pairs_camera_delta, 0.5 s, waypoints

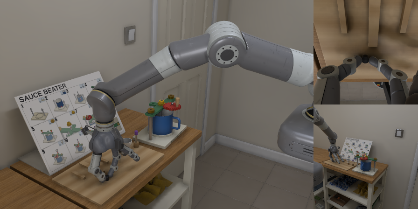R -172 238 1085, -3 92 38, 59 -29 75, 15, tips 0 -21 176, 30 125 157, 0 17 179, -30 125 157. Camera 669, 3 -93 -38

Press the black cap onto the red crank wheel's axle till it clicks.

position x=+0 y=-10 z=-5 grip=-15 thumb thumb_x=+0 thumb_y=+7 thumb_z=-3 index index_x=+0 index_y=-9 index_z=+8 middle middle_x=+0 middle_y=-11 middle_z=-5 ring ring_x=+0 ring_y=-10 ring_z=+7
